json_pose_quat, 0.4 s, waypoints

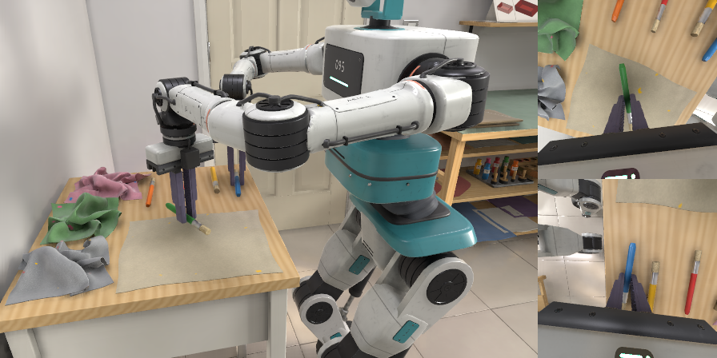R 345 -200 816, 0 0 -100, 100 -10 0, 15. L 486 30 851, 0 0 -100, -85 -52 0, 14. Base. Camera 471 790 1270, -19 -89 -41, -98 21 0
{"right": {"position": [0.345, -0.200, 0.816], "rotation": [0.000, -0.740, -0.672, -0.001], "gripper": 0.015}, "left": {"position": [0.486, 0.030, 0.851], "rotation": [0.000, 0.872, -0.489, 0.002], "gripper": 0.014}, "base": [0.000, 0.000, 0.000]}

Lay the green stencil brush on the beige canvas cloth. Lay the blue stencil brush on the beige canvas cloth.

{"right": {"position": [0.345, -0.200, 0.815], "gripper": 0.010}, "left": {"position": [0.470, 0.058, 0.848], "rotation": [0.002, 0.799, -0.601, 0.000], "gripper": 0.009}}
